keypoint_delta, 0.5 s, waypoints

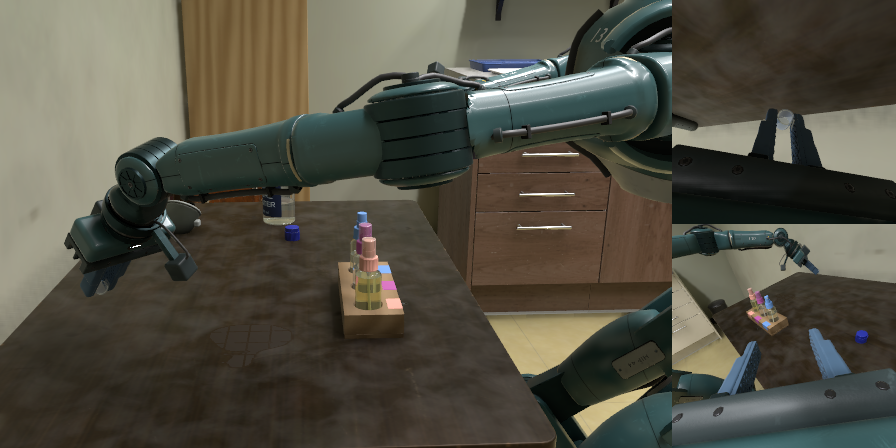R 146 205 1202, -51 25 -82, -85 1 53, 58. L -298 316 797, -49 77 41, -65 -1 -76, 17. Base. Camera 1111, 0 29 96, 100 0 0

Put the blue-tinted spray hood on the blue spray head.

R500500499500500500500500500 L500500499503500504498499497 B475561437
